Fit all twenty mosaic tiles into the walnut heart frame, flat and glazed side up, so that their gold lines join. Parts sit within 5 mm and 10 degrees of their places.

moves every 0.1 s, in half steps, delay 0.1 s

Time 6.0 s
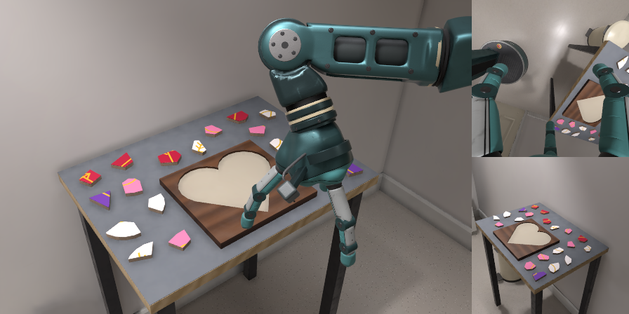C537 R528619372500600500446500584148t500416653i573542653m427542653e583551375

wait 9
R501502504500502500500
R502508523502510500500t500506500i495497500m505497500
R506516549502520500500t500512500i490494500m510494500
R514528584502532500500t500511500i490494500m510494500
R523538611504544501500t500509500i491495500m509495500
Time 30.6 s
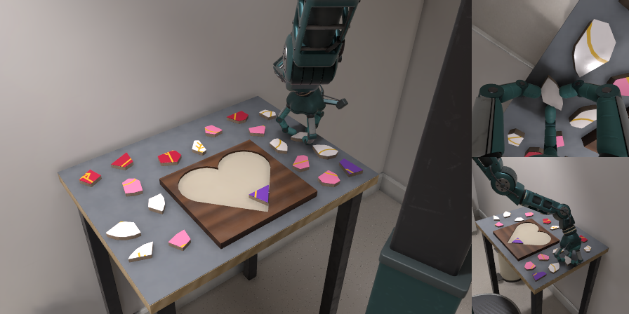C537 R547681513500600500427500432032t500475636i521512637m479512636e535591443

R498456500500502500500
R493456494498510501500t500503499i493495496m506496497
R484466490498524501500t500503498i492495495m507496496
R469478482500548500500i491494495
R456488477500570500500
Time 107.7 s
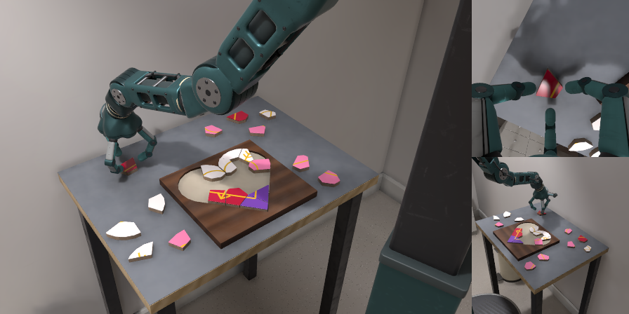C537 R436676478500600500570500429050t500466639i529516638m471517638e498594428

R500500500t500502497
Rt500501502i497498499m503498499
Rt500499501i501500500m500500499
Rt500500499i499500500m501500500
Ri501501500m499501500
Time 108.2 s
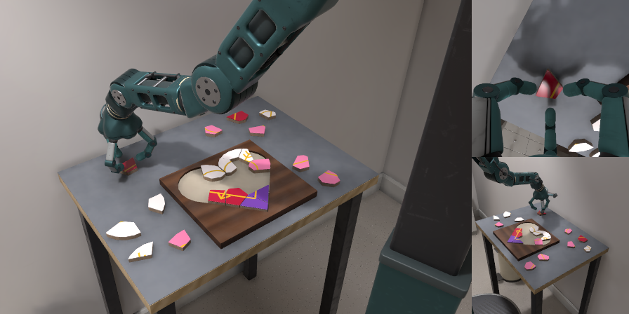C537 R436676478500600500570500429047t500467638i527516636m473516636e498594428

Rt500501497
R500502500t500501499
R501510502
R503518505
R503522505
R502522500
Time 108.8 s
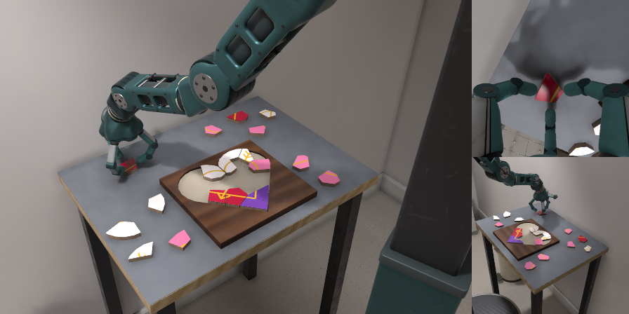C537 R437679478500600500570500429047t500468637i528516636m472516636e496593430

R500514498
hold
hold
R500500500t500502500i498499501m502499501
Rt500508499i493496500m507496500
Rt500502500i498499500m502499500
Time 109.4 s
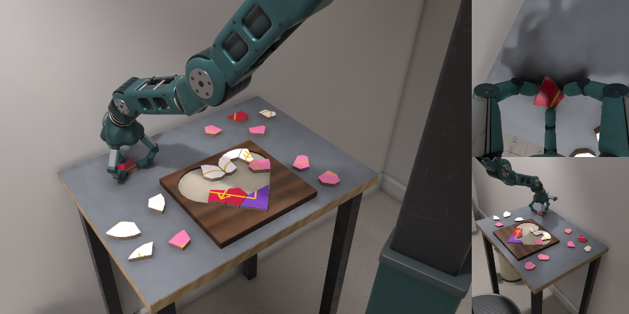C537 R436681478500600500570500429043t500471636i526515637m474515637e495592431

Rt500503499i496497498m504498498
Rt500502499i495497498m505497498
Rt500504499i495497498m505497498
Rt500502499
Rt500502499
Rt500503498i495497497m505497497
Ri494497497m506497497
Rt500504498
Rm507496496
Ri493496496
R500496500
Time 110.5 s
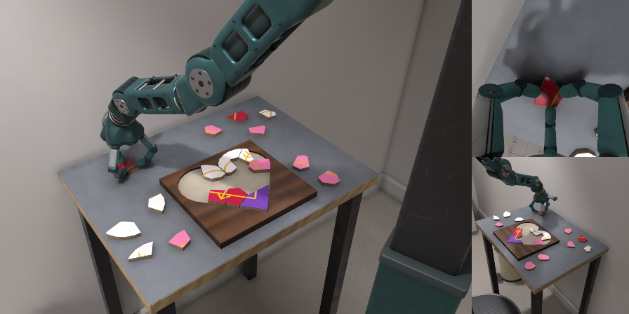C537 R436681478500600500570500429036t500474636i522513636m477513636e495592431

R500478500
R500460500500502500500
R500456500500508500500
R500464500500518500500
R500476500500536500500
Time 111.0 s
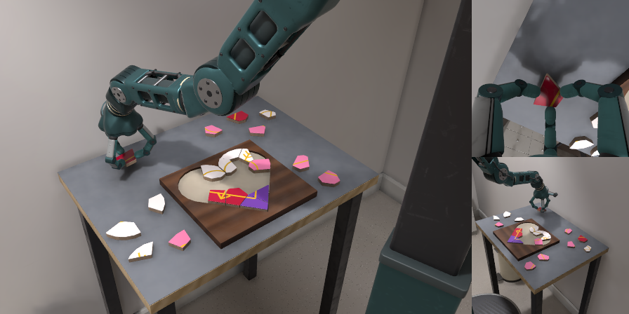C537 R437672478500600500565500424036t500474636i522513636m477513636e499595427

R500490500500550500500
R498500501500544500500
R498508500500530500500
R500506500500516500500
hold
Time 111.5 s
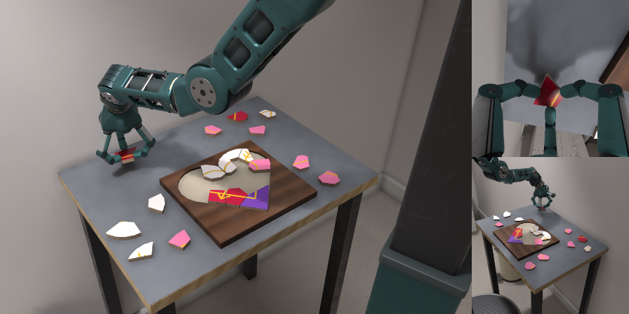C537 R436672478500600500537500407036t500474636i522513636m477513636e495593427

R500500500
hold
hold
R500502500e495488503
Re490474506
R500500500e487464509
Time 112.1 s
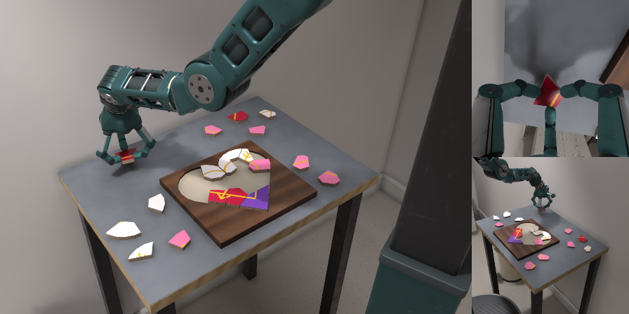C537 R436672478500600500537500407036t500474636i522513636m477513636e494590428

Re485460511
Re485460511
R500498500e487468509
hold
hold
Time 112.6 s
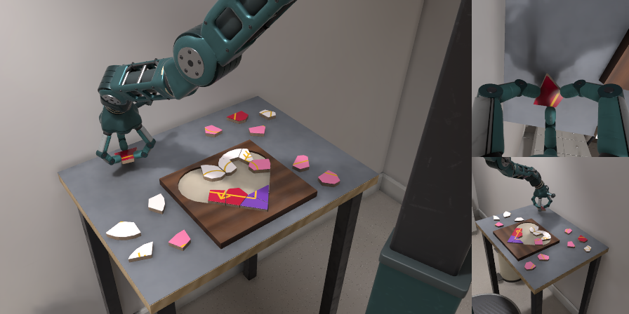C537 R437672478500600500537500407036t500474636i522513636m477513636e491582430

hold
hold
hold
R504492499500502498500
R515486498500510498500
R545484493500530500500
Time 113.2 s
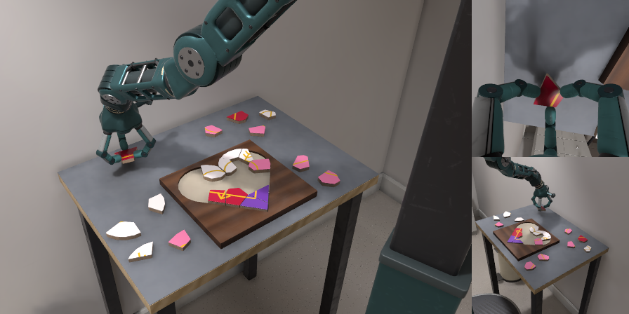C537 R437671478500600500535500406036t500474636i522513636m477513636e493584429

R580486487500552500500
R608490482500570500500
R622496481500582500500
R624500482500588500500
R622502483500590498500
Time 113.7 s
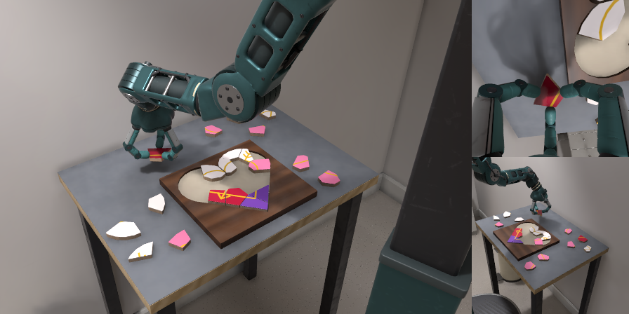C537 R463668474499600500477500403036t500474636i522513636m477513636e512596418

R617502484500590498500
R614500483499588498500
R613500485499588498500
R609500484499588498500
R605500485499588498500
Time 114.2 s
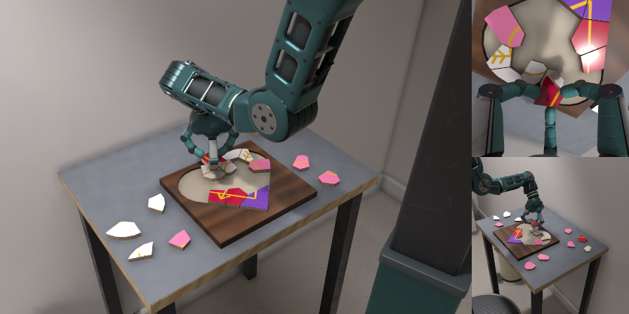C537 R494668469499600500412499453036t500474636i522513636m477513636e524599413

R600504486500586498500
R583514488500572498500i492496496m508496496
R560522492499554498500
R534524496499532498500
R513518499500514500500
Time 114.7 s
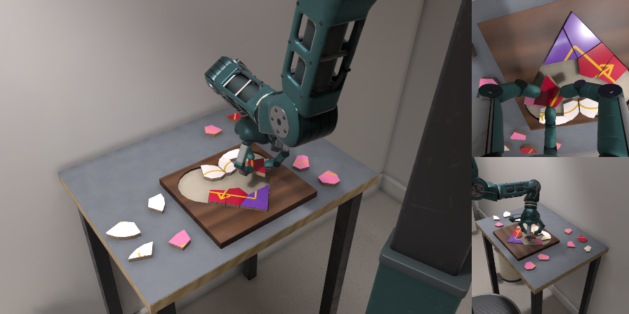C537 R516672466500600500401500517036t500474636i522513636m477513636e529600412

R502510499500504500500
hold
hold
hold
hold
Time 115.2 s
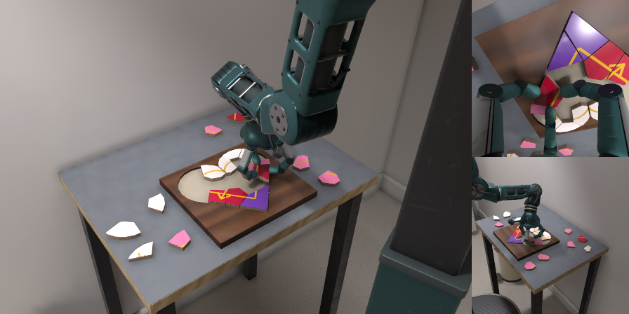C537 R517674466500600500402500520036t500474636i522513636m477513636e529600413

R500502500507500498500
R500504500513498497500
R500506498515498498500
R500510498513500499500
R500512500508500500500t500504499i492497496m508497496
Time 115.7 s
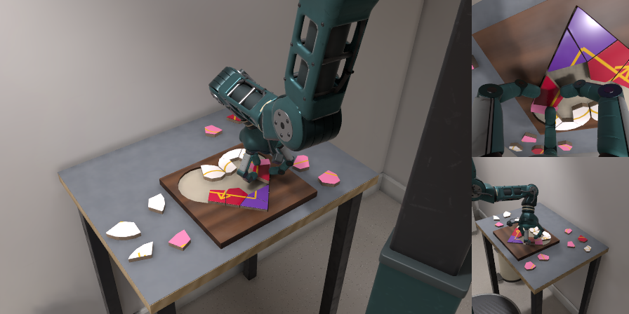C537 R517675466502599510402500519036t500474636i522513636m477513636e531600409

R500512500502500499500t500503499i494497497m506497497
Rt500501500i498499499m502499499
R500502502t500499499i501500500m499500500
Rt500498500i501501500m499501500
Rt500497500i502501500m498501500
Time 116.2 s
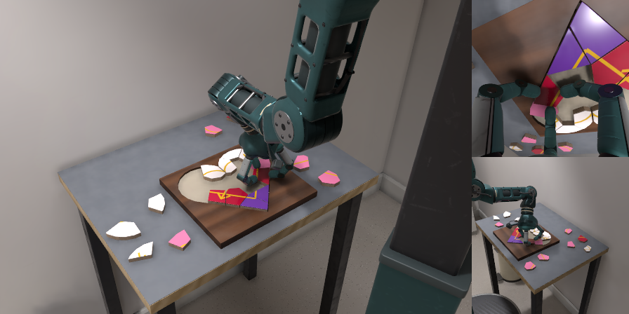C537 R517677466503599511402500519037t500473636i523513636m477513636e531600409

Ri502501500m498501500
Ri502501500m498501500
hold
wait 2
R500492500489500503500
R503482503478498505500t500497500i502501500m498501500
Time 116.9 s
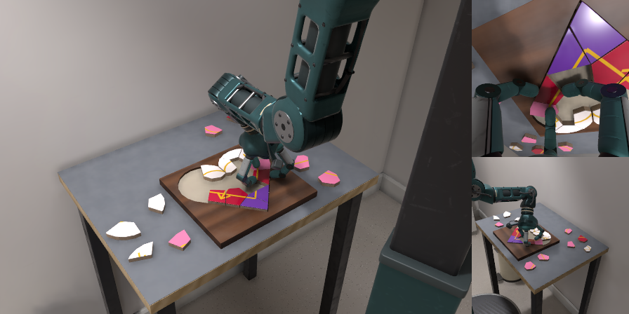C537 R517677466502599510402500519042t500471636i525515636m475515636e530600410

R519476513483486502500i503502500
R539476524494470500500
R574484543498444500500
R599494556500422500500
R596506553500422498500
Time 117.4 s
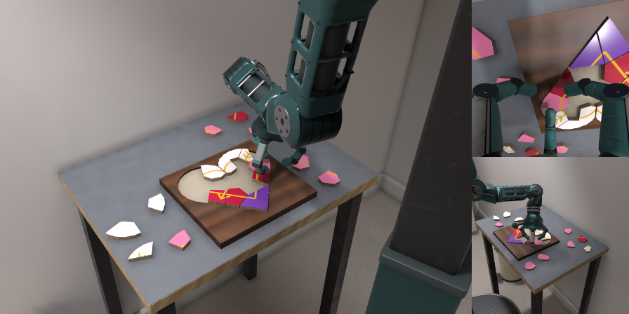C537 R529672474499600499401499487047t500468636i528516636m473516636e533600410

R578514542502436499500
R547518526502460499500
R518518511502482499500
R503512503
hold
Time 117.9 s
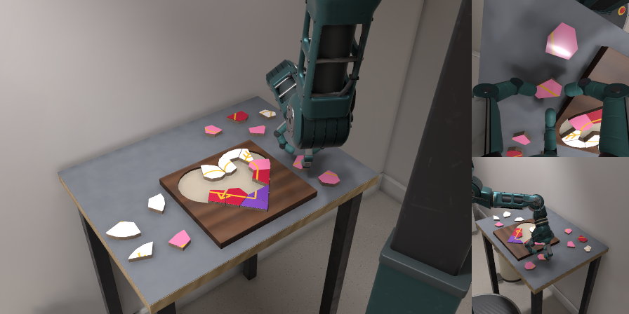C537 R544675481500600499414500448047t500468636i528516636m473516636e535601409

hold
hold
hold
R500512500
R500522500
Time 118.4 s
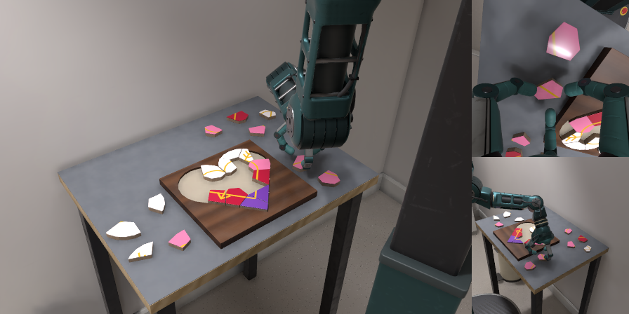C537 R544676481500600500414500449047t500468636i528516636m473516636e535601409

R500524500
R500522502
hold
R500504500
hold
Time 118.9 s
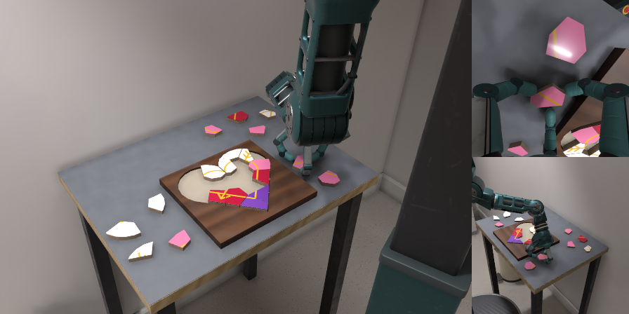C537 R544681482500600500414500449047t500468636i528516636m473516636e535600411

Rt500505500i495497500m504497500
Rt500511500i490494500m509495500
Rt500501500i498499500m501499500
Rt500503499i495497498m505497498
Rt500504497i493496496m507496496
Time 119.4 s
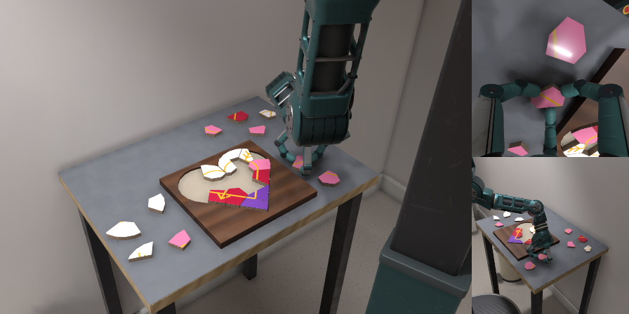C537 R544681481500600500414500449038t500473636i523513636m477513636e535600411

Rt500503498i495497497m505497497
Rm505497498
hold
hold
hold
R500476500
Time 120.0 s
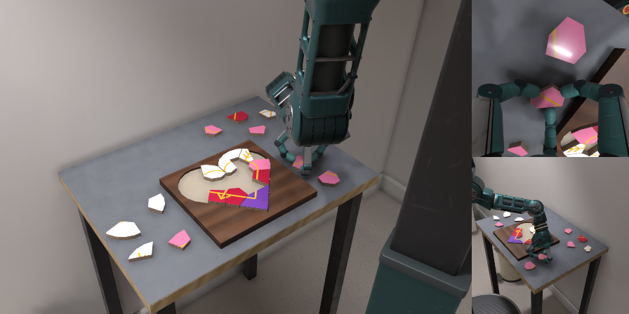C537 R544681481500600500414500449037t500473636i523513636m477513636e535600411

R498454500
R489454495500494500500i497498498
R474466487500488500500t500503499m506496496
R445478472500474500500t500504499i496498499m507496496
R416486458500458500500t500504498i496498498m508495495
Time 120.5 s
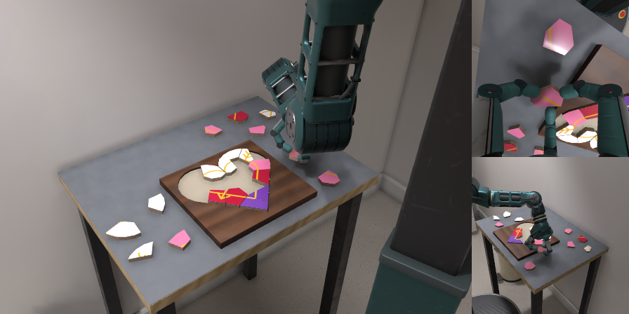C537 R537671478500600501420501440036t500473636i522512635m477514636e535601404

R401494450498448500500t500505498i495497498
R398500447498444501500
R396502447500442502500
R401502450500444502500m508495495
R421508461500454502500
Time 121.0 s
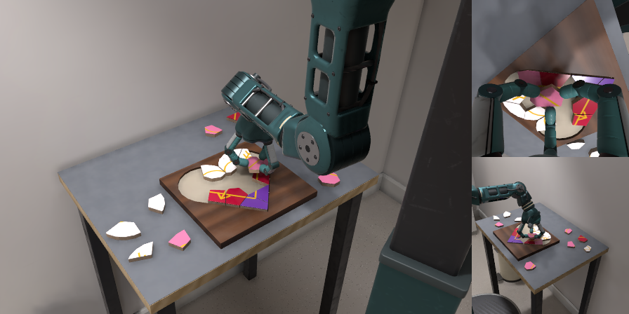C537 R510670464501600500461501408036t500473636i521512635m477514636e540601395

R445514474500468502500
R467518483500482502500
R485514494500492502500
R494508499
hold
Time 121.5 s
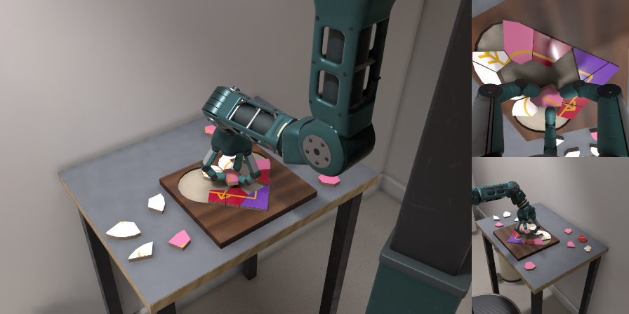C537 R501674460501600500476500403036t500473636i521512635m476514636e540601395

R500500500500500502500i496498498m508494494
hold
hold
hold
R504500501504498507500
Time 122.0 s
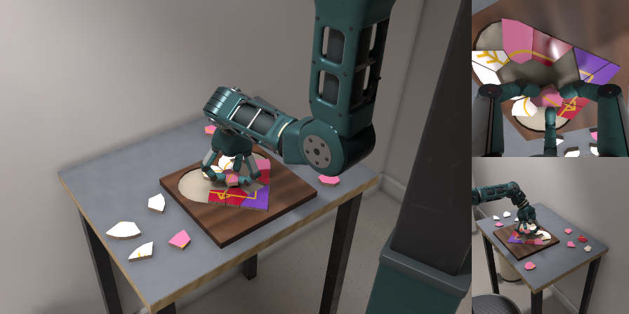C537 R501674460500600500476500403036t500473636i521512635m476514636e540601395

R506502501509498513500i496498498m508494495
R504508499i496498498m508494495
R502512500500500502500i496499498m508494495
R500514500t500505497i496499498m508494494
R498514501t500504498i497499499m506495496
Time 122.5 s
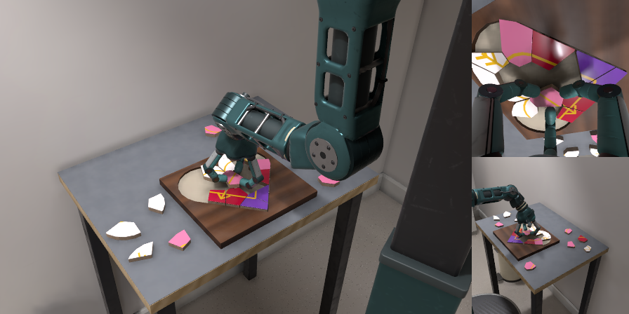C537 R502676460494600503477502403036t500473636i521512635m476514636e542601393

Rt500501500i499500500m502498499
R500502500t500499500i501500500m499500500
Rt500498500i501501500m499501500
Rt500497500i502501500m498501500
Ri503502500
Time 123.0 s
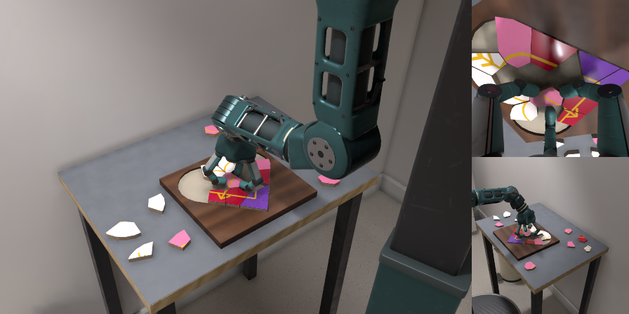C537 R502677461494600503477502403038t500471636i522513636m475514636e542601393

hold
Ri502501501
hold
hold
R500490500498500493500
R496478499495498488500t500498500i503502500m498501500
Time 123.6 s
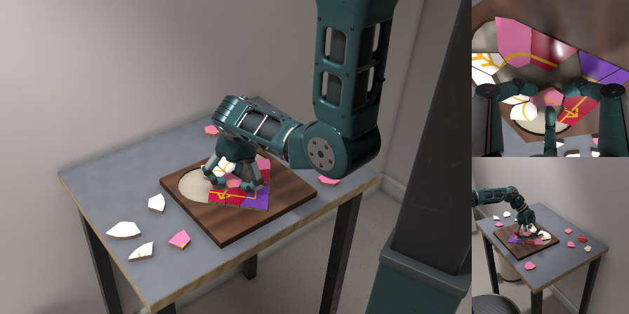C537 R502677460495600503477501403042t500470636i525514636m475515636e541601394

R484472492496490491500t500497502i504502502m497502502
R466476479497476497500
R436484459498454500500t500498501i502501501
R411492444500438500500
R396498437500430500500
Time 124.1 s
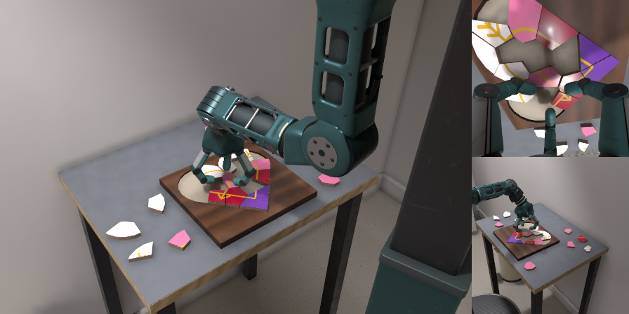C537 R491671454501600500503500400049t500467638i529517638m472516638e542601396

R393500434498428501500
R391502433498432501500
R391502435500436502500
R391500433498438501500
R394500436498442501500
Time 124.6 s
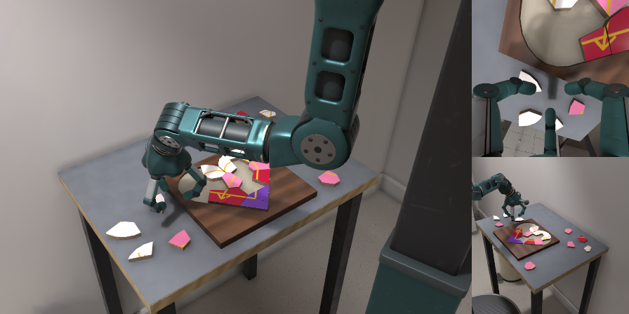C537 R462671436501600501562500422050t500467638i529517638m472516638e532601401

R412510447498454501500
R438518462498468501500
R466520479500482502500
R485516492
hold
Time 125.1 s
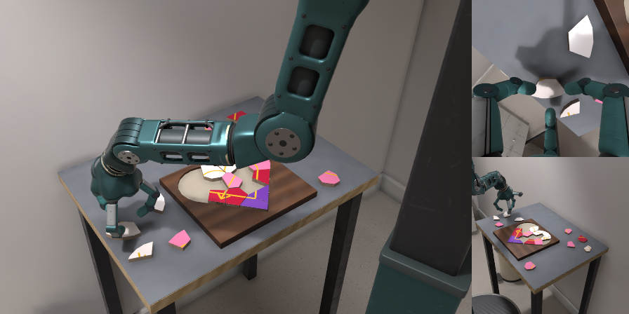C537 R445675425501600501584499446050t500467638i529517638m472516638e521600403

hold
hold
hold
hold
R500512502498500501500
R501524502498502501500
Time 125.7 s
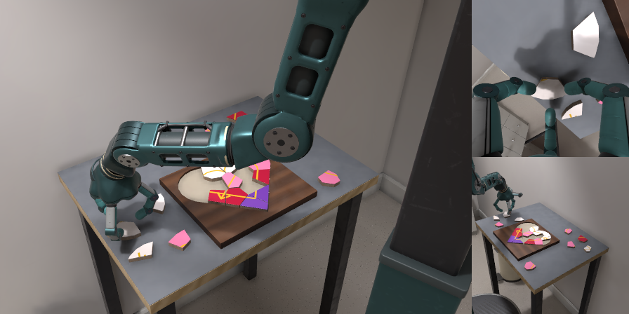C537 R444676425500600500584500445050t500467638i529517638m472516638e521600403

R501526502
R500522502
hold
R500504500
hold
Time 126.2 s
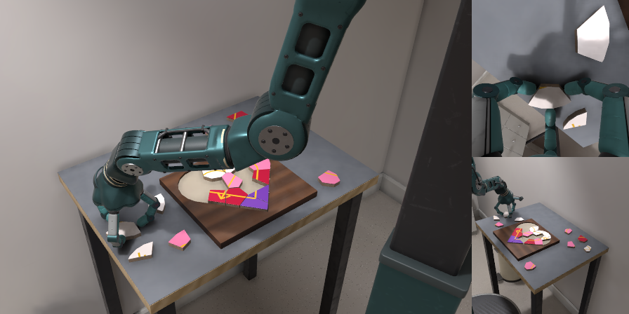C537 R444681426500600499583500445050t500467638i529517638m472516638e520599403

Rt500506499i496498499m504498499
hold
hold
Rt500497500i496498499m498501500
Rt500498500i497498498m504498498
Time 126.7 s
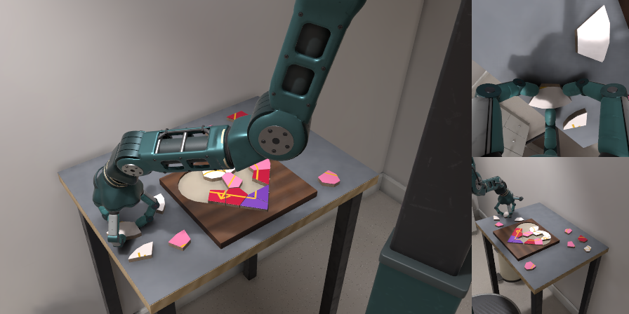C537 R445681426500600499583500445043t500471637i526515637m474515638e520599403

Rt500501499i495497497m507496496
Rt500505498i492495496m510494495
Rt500503498i494497497m507496496
Rt500501499i496498498m504498498
hold
Rm504498499
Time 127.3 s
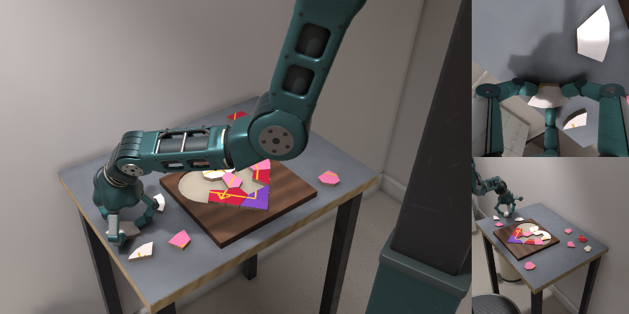C537 R445681426500600499583500445041t500469637i524514636m476514636e520599403

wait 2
R500478500
R500456502502502499500
R504454507502512499500t500502499i496497498m504498498
R514462518500528500500t500503499i496497498m505497498
R527476534500552500500t500504499i495497497m505497497
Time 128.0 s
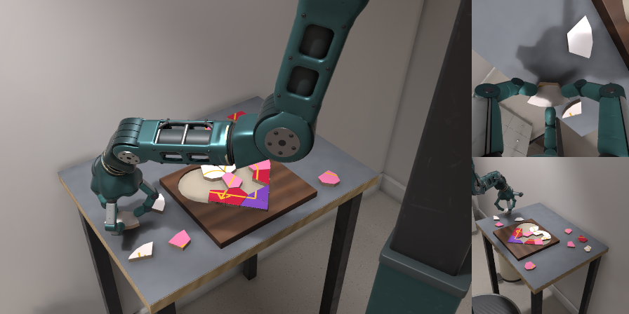C537 R446672428500600500577500436041t500469637i524514636m476514636e523600403

R536488546500572500500i495496497m506496497
R539494551500584500500t500505498i494496496m507496496
R540498553500586500500i494495496
R540500553500586498500
R543500552500586498500
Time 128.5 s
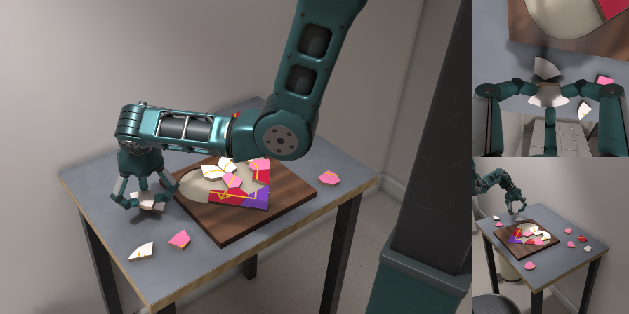C537 R457670441500600499512499401041t500469637i523514636m476514636e521600405

R541500552500586498500i494495497
R541500552500586498500
R541498552500586498500i494495497
R541500552500586498500i494495496
R541500552500586498500i494495496
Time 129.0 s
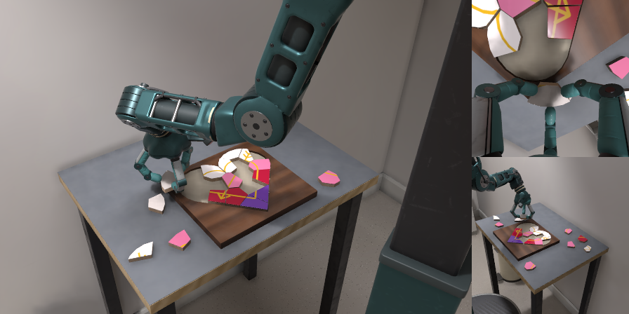C537 R469670455500600499435499424041t500469637i523514636m476514636e514597412

R539502551502584499500i494495496
R532508543502568500500t500505497i494495497
R525514531500552500500i495495497
R514514518500532498500i495495497
R506510508500512498500i495495497m506496497
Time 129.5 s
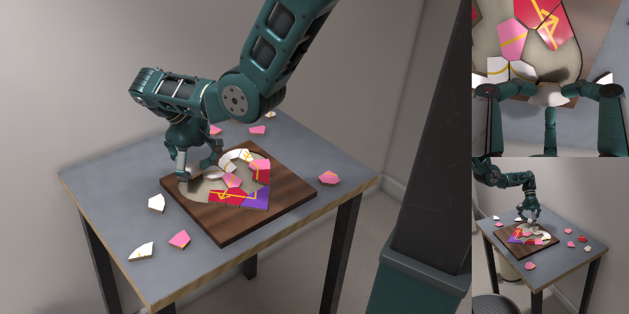C537 R476673466500600500404500473041t500469637i524514636m476514636e508593422

R501506502500502500500i495495496m507495496
Ri495495496m507495496
Ri495494496m507495496
Ri495494497m507495496
Ri495494497m507495496
Ri495494497m507495496
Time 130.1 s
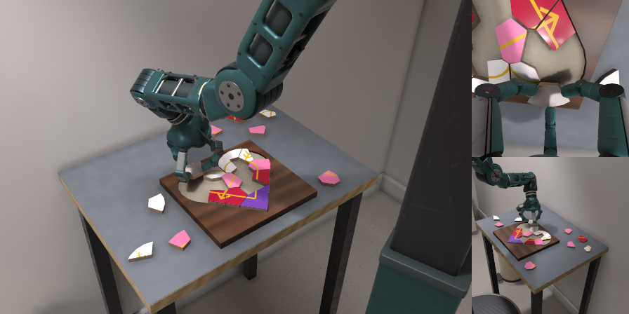C537 R477674466500600500404500474041t500469637i524514636m476514636e508593423

Ri495494497m506495496
Ri495494497m506495496
R500500498i495494497m506495496
R499500498508498494500i495494497m506495497
R497502497517496490500i495494497m506495497
R497506497515496491500i495494497m506495497
R500512498508498492500i495494496m506495496
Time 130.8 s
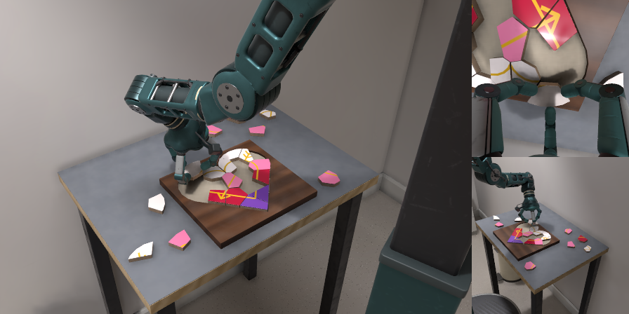C537 R476674466506599508404508472041t500469637i524514636m476514637e506593421

R500512500i495494496m506495496
R500512500t500504498i496495498m505496498
Rt500501499i499498499m502499499
R500502500t500499501i501500500m499500500
Ri501501500m499501500
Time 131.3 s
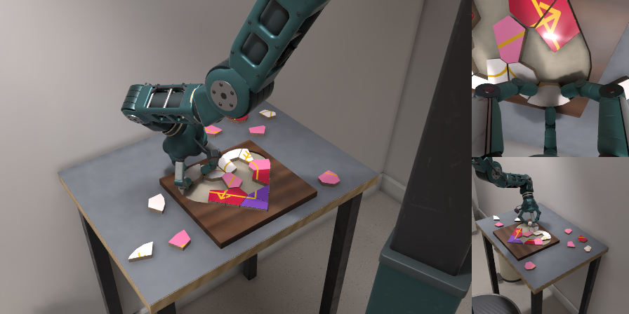C537 R477677466508599510405510472041t500469637i524514636m476514637e504592422

Rt500498502i502501500m498501500
Rt500499501i504502501m496502501
Rt500500499m497502500
hold
hold
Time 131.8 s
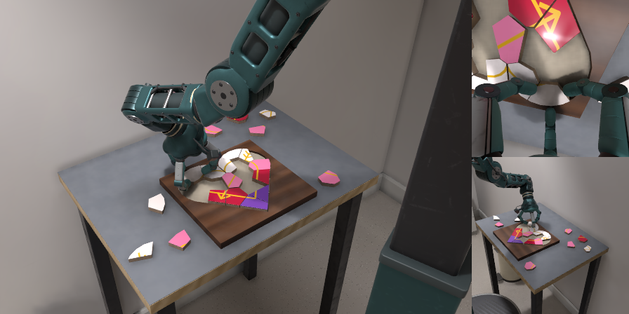C537 R476677466508599510405510472047t500468637i527516637m472516637e504592422

hold
R500492502490500508500
R503484505480500515500t500502499i497498500m502499500
R511474513485492511500t500501499i498499499m502499499
R522472528495482503500t500503499i495497498m504497498
R541480560498464500500t500502500i499499500m502499500
